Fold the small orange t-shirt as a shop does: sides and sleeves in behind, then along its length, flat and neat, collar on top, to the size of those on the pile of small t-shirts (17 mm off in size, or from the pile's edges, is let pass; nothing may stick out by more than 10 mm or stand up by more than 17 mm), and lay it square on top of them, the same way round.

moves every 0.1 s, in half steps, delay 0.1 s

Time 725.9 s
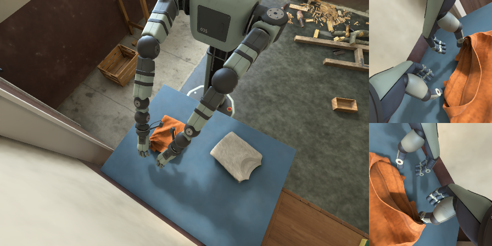C567 R447716303499599490487490401031t512517604i517561605m503561605r489562602e462626387 L469715289491599494582511556031t512482604i518439605m503439605r489438603e534625343

R500462503 L501464502
R498460501i500501500r500502500 L501464502i500498500r501499500
R500466503 L501468502t500501500
R500474503 L503474500
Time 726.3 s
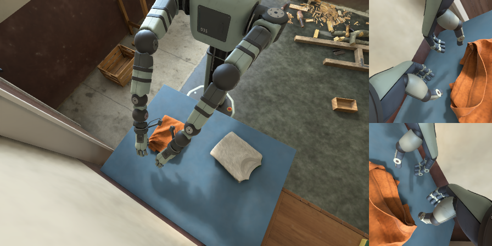C567 R446709302499599490487490401035t512516604i518563605m503563605r489563602e461619387 L469708289491599494582511556034t512484604i518437605m503437605r489437603e534618343

R501484504 L503484503
hold
hold
L501498502
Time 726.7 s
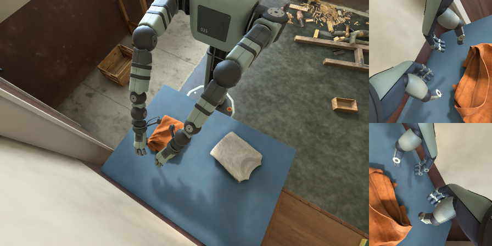C567 R446705303499599490487490401035t512516604i518563605m503563605r489564602e461616387 L469705289491599494582511556035t512485604i518436605m503437605r490436603e534615343

Rt500498500i500502500m500502500r500501500 L503498503t500501500i500499500m500499500r500499500
R498498507503498500500 L507498515503500495500
R494498512r500502500 L511496530505500491500t500502500i500498500m500498500r500498500
R489496519504498499500t500498500i500501500m500502500 L515496541507500489500
R489496524506498501500i500502500r500502500 L520496551507500489500t500502500m500498500r500498500
